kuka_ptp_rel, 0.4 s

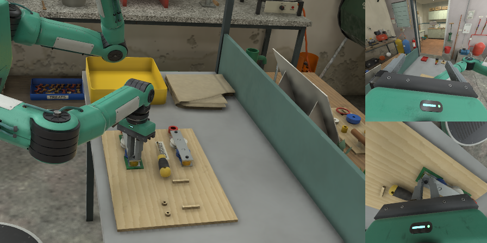R joints 85 14 -94 88 -96 85 -167, 582 26 892, 1 0 -100, -88 47 -1, 18. L joints 68 33 -13 127 -112 77 11, 521 144 1378, 68 -73 -7, -73 -65 -22, 110. Torso joints 615. Camera 788 -1147 1665, -5 88 -48, 99 12 11

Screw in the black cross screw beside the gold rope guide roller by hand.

R: PTP_REL {A1 0.00, A2 0.00, A3 -0.01, A4 0.04, A5 0.00, A6 0.02, A7 -0.22}
R: GRIP(0.0)
L: PTP_REL {A1 0.03, A2 0.01, A3 0.02, A4 0.05, A5 0.02, A6 0.03, A7 0.05}
